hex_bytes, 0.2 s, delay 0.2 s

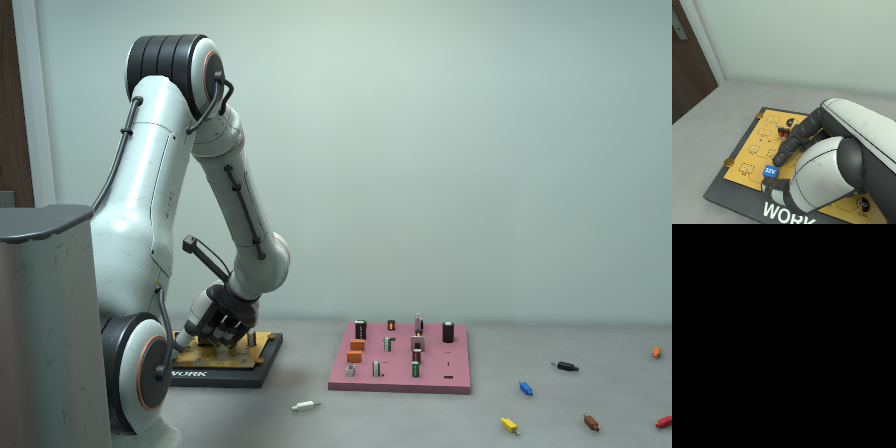R -295 547 1374, -62 78 -3, 6 8 99, 6, tips 30 44 177, 29 85 178, 8 57 91, -14 53 83, -30 54 77. Base. Camera 593, -1 23 97, 100 3 0

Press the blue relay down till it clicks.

85D80B7A58167997B2F637F78167FD800800800800800800800800800800800800800800800
